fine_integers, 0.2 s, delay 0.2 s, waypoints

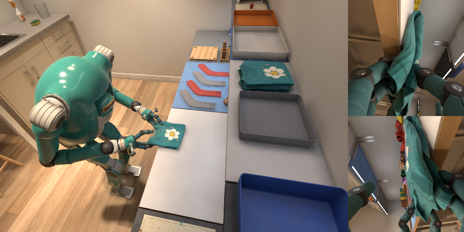R 390 -59 42, 86 50 -10, -10 -2 -99, 81, tips 0 -51 145, 12 48 147, -12 47 147. L 407 69 10, 86 -50 -8, 10 0 100, 2, tips 0 12 146, 12 -8 147, -12 -6 147. Base. Camera 711 -667 877, -20 67 -71, 97 21 -7
38982,-5883,4225,-14784,8840,-7526,8131,0,-5117,14549,1152,4787,14666,-1152,4662,14653,40700,6865,1005,14577,8944,7526,236,0,1250,14579,1151,-800,14748,-1152,-594,14676,0,0,0

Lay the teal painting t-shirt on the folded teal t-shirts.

38930,-5895,3635,-14782,8845,-7523,6868,0,-4545,14548,1151,4014,14665,-1151,3880,14653,40684,6849,1096,14622,8866,7464,0,0,-1793,12780,1152,1805,13346,-1152,1793,13292,5,13,-3
